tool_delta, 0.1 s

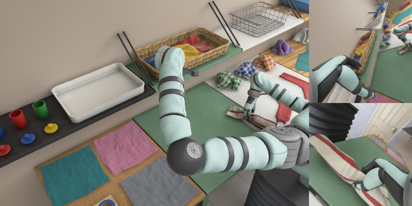R 462 997 1034, 14 98 -16, -76 1 -65, 3, tips 12 25 106, 19 40 105, 4 41 106. L 51 569 801, 1 98 17, -8 17 -98, 70, tips 12 2 104, 18 -80 105, 3 -81 105. Base. Camera 1028, -3 65 76, 100 4 0

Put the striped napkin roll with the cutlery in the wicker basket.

R504500475500500502497t502519494i497492496m500494497 L500500500500500500501t500500500i500501500m500500500 B500500500
